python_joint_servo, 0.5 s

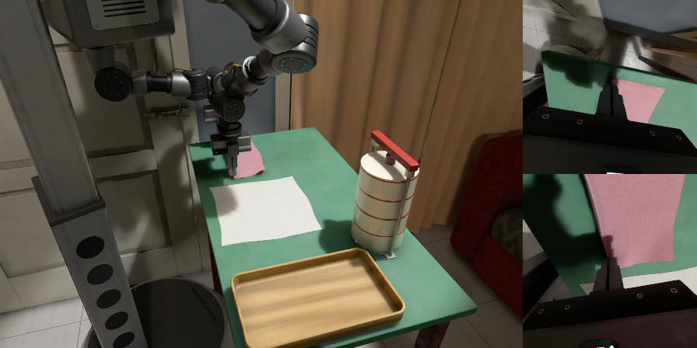R joints 56 0 -120 83 -56 -30 105, 319 -33 21, 0 0 -100, 93 -38 0, 2. L joints 1 -1 -19 87 15 -88 72, 405 165 23, 0 0 -100, 93 -38 0, 2. Torso joints 944. Base. Camera -169 -852 625, 49 68 -54, 80 -60 -1
right.servo_j([0.970, 0.002, -2.093, 1.449, -0.979, -0.532, 1.833])
right.gripper.move(0.002)
left.servo_j([0.024, -0.012, -0.333, 1.513, 0.260, -1.535, 1.257])
left.gripper.move(0.002)
torso.move(0.944)
base.move(0.000, 0.000, 0.000)

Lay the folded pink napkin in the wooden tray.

right.servo_j([1.001, 0.016, -2.062, 1.502, -1.031, -0.531, 1.886])
right.gripper.move(0.000)
left.servo_j([0.033, 0.001, -0.351, 1.564, 0.262, -1.586, 1.255])
left.gripper.move(0.000)
